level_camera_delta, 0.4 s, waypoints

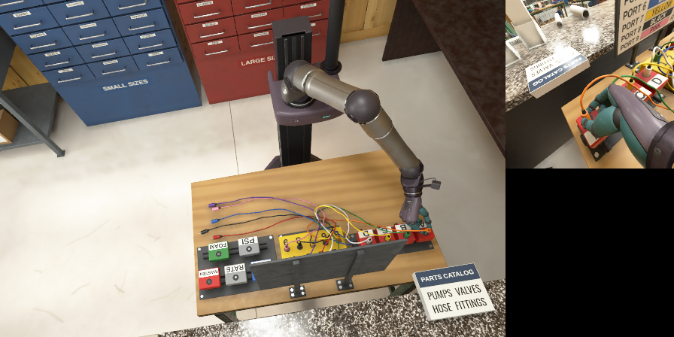R 481 1287 458, 60 70 -39, -67 16 -73, 3, tips 16 34 124, 16 59 125, 7 45 63, -10 43 56, -22 42 51. Base. Camera 1408, -10 86 50, 99 12 0

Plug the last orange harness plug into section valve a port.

R500494500481508504497t499507498i501494498m500500500r500500500l501499501 B500500500
